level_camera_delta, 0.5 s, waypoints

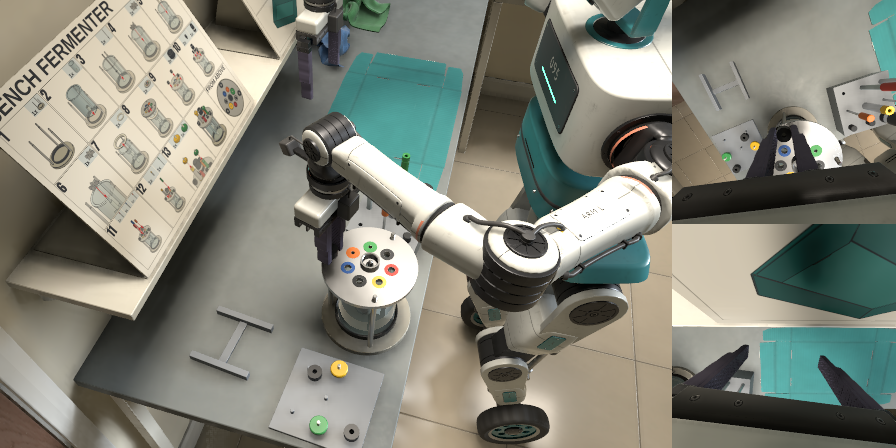R -31 741 1031, 0 100 0, 41 0 91, 128. L -7 780 579, 0 100 0, 55 0 83, 26. Base. Camera 973, 0 77 63, 100 0 0

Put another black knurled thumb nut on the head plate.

R500500500 L499488500500500500510 B500500500
